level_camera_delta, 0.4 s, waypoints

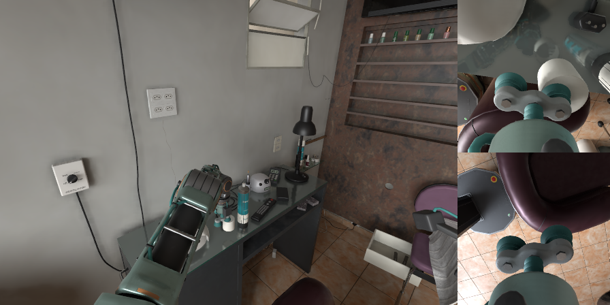R 302 326 176, -3 100 9, 81 -2 59, 40. L -26 615 745, 2 100 2, 80 -2 59, 0. Camera 711, 0 37 93, 100 0 0

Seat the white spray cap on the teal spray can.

R500500500 L510405496498471502500
